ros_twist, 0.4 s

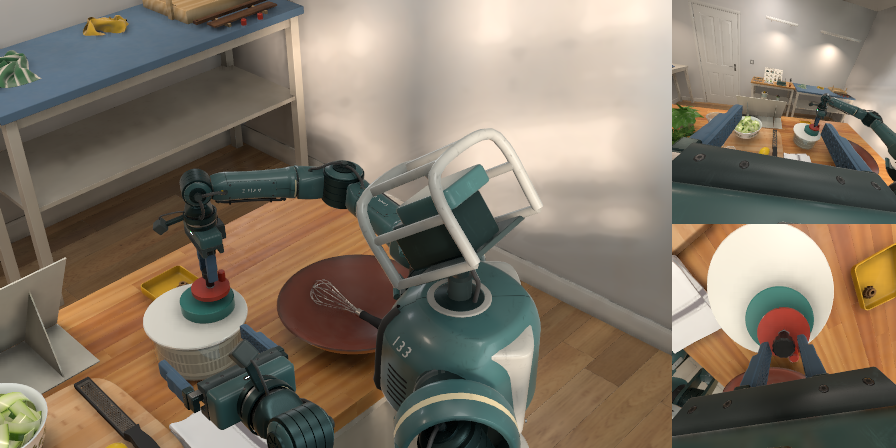R 520 -428 205, 0 0 -100, 49 -87 1, 37. L 378 253 568, 62 -78 -7, -78 -62 -4, 110. Base. Camera 155 1146 1345, 5 -84 -55, -100 -2 -5

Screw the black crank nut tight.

right_twist: {linear: {x: 0.000, y: 0.000, z: 0.000}, angular: {x: -0.01, y: 0.02, z: 1.97}}
right_gripper: {position: 0.037}
left_twist: {linear: {x: 0.000, y: 0.000, z: 0.000}, angular: {x: 0.00, y: 0.00, z: 0.00}}
left_gripper: {position: 0.110}
cmd_vel: {linear: {x: 0.000, y: 0.000}, angular: {z: 0.000}}
